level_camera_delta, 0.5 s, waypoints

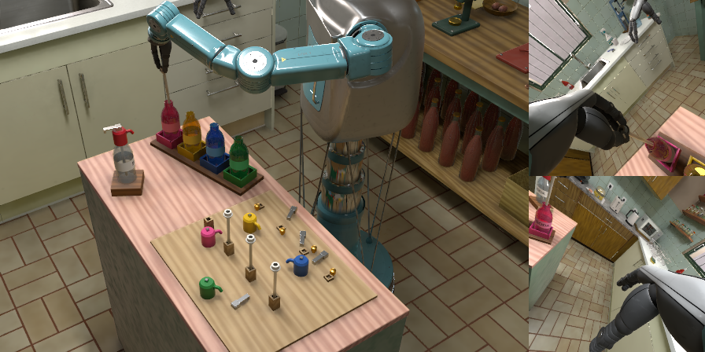R -165 973 2056, 0 100 0, -98 0 -20, 96, tips 15 -12 123, 21 106 124, 4 106 125. L -290 942 1647, 0 100 0, 45 0 -89, 11, tips 15 -34 125, 24 -59 126, 6 -61 126. Base. Camera 2098, 0 63 77, 100 0 0

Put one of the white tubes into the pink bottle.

R500500500 L502552498500500500489t501492498i499505499m500503499 B500500500
